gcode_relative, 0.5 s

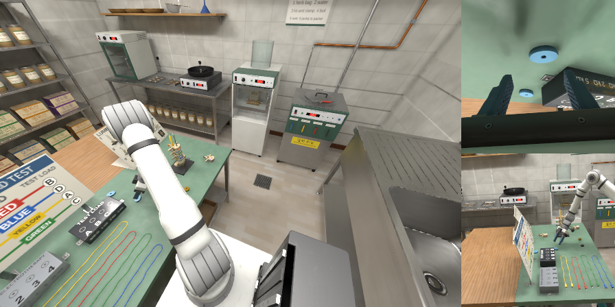R 601 -179 61, 51 29 -81, -50 87 0, 64. Base. Head -68 43. Camera -45 73 777, 28 -68 -68, -93 -38 0

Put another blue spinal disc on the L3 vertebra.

G91 G1 X6.5 Y13.4 Z-29.9 A0.0 B-0.1 C1.5 S64.3
